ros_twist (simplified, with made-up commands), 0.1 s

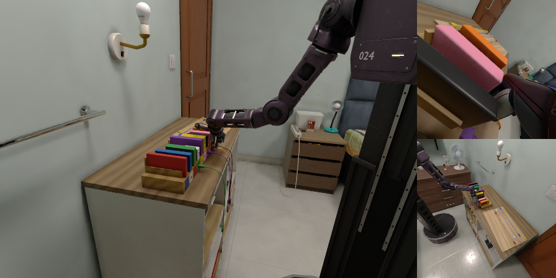R 261 -581 811, 2 -5 -100, -53 -85 3, 10, tips 12 28 105, 21 50 105, 5 52 105, -9 36 47, -18 35 43. Base. Camera 602 340 1214, -30 -89 -34, -95 31 3

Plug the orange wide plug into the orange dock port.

twist: {linear: {x: 0.026, y: 0.005, z: -0.003}, angular: {x: 0.00, y: 0.00, z: 0.00}}
gripper: {position: 0.000}
thumb: {thumb_x: 0.000, thumb_y: 0.000, thumb_z: 0.000}
index: {index_x: 0.000, index_y: 0.000, index_z: 0.000}
middle: {middle_x: 0.000, middle_y: 0.000, middle_z: 0.000}
ring: {ring_x: 0.000, ring_y: 0.000, ring_z: 0.000}
little: {little_x: 0.000, little_y: 0.000, little_z: 0.000}
cmd_vel: {linear: {x: 0.000, y: 0.000}, angular: {z: 0.00}}
